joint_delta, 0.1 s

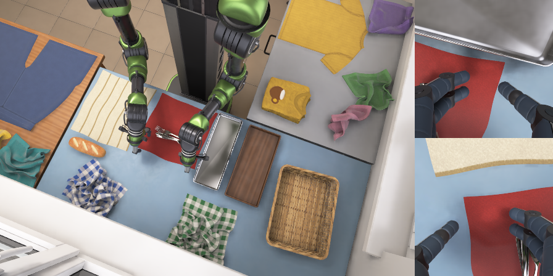R joints -29 -8 118 -19 -75 -152, 433 -65 42, 0 0 -100, -100 0 0, 67, tips 0 -43 146, 12 41 147, -12 41 147. L joints -12 -13 123 -14 -73 -160, 435 175 43, 0 0 -100, 99 16 0, 38, tips 0 28 146, 12 -27 147, -12 -27 147. Torso joints 586. Base. Camera 583 305 1268, -22 -8 -97, -36 93 1

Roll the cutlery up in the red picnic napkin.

R500499497500504501477t500513500i500487500m500488500 L501498496500507500499t500500500i500500500m500500500 B500500500
